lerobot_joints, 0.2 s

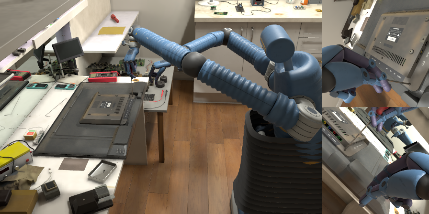R joints 119 64 -92 123 49 -61 64, 772 -268 86, 34 5 -94, 93 13 35, 1, tips 16 30 144, 15 57 142, 6 35 82, -9 31 70. L joints 132 -15 -111 40 95 -116 111, 878 -177 170, -16 5 -99, -34 -94 1, 0, tips 17 -54 143, 24 -37 140, 6 -47 143, -9 -36 58. Torso joints 117. Camera 533 1428 952, 10 -85 -52, -99 -10 -3
{"right_j1.pos": 119.3, "right_j2.pos": 63.8, "right_j3.pos": -92.4, "right_j4.pos": 123.5, "right_j5.pos": 48.8, "right_j6.pos": -60.8, "right_j7.pos": 63.7, "right_grip.pos": 1, "right_thumb_x.pos": 16.5, "right_thumb_y.pos": 29.7, "right_thumb_z.pos": 144.1, "right_index_x.pos": 15.4, "right_index_y.pos": 57.3, "right_index_z.pos": 142.2, "right_middle_x.pos": 6.3, "right_middle_y.pos": 34.5, "right_middle_z.pos": 82.3, "right_ring_x.pos": -8.8, "right_ring_y.pos": 31.2, "right_ring_z.pos": 70.2, "left_j1.pos": 131.7, "left_j2.pos": -14.5, "left_j3.pos": -110.7, "left_j4.pos": 40.5, "left_j5.pos": 95.4, "left_j6.pos": -115.8, "left_j7.pos": 110.9, "left_grip.pos": 0, "left_thumb_x.pos": 17.0, "left_thumb_y.pos": -53.6, "left_thumb_z.pos": 142.5, "left_index_x.pos": 23.8, "left_index_y.pos": -36.7, "left_index_z.pos": 139.7, "left_middle_x.pos": 5.5, "left_middle_y.pos": -46.5, "left_middle_z.pos": 143.0, "left_ring_x.pos": -8.8, "left_ring_y.pos": -36.0, "left_ring_z.pos": 57.6, "t1.pos": 116.8}

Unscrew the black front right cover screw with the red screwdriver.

{"right_j1.pos": 119.2, "right_j2.pos": 63.8, "right_j3.pos": -92.5, "right_j4.pos": 123.5, "right_j5.pos": 48.7, "right_j6.pos": -60.7, "right_j7.pos": 63.7, "right_grip.pos": 1, "right_thumb_x.pos": 15.4, "right_thumb_y.pos": 26.1, "right_thumb_z.pos": 144.1, "right_index_x.pos": 15.3, "right_index_y.pos": 57.1, "right_index_z.pos": 142.1, "right_middle_x.pos": 6.3, "right_middle_y.pos": 34.7, "right_middle_z.pos": 81.9, "right_ring_x.pos": -8.8, "right_ring_y.pos": 31.3, "right_ring_z.pos": 69.6, "left_j1.pos": 132.2, "left_j2.pos": -14.9, "left_j3.pos": -111.8, "left_j4.pos": 39.9, "left_j5.pos": 96.8, "left_j6.pos": -115.6, "left_j7.pos": 110.5, "left_grip.pos": 0, "left_thumb_x.pos": 20.1, "left_thumb_y.pos": -75.6, "left_thumb_z.pos": 134.4, "left_index_x.pos": 17.9, "left_index_y.pos": -27.1, "left_index_z.pos": 134.3, "left_middle_x.pos": 4.6, "left_middle_y.pos": -25.3, "left_middle_z.pos": 131.2, "left_ring_x.pos": -8.8, "left_ring_y.pos": -35.8, "left_ring_z.pos": 58.2, "t1.pos": 117.6}
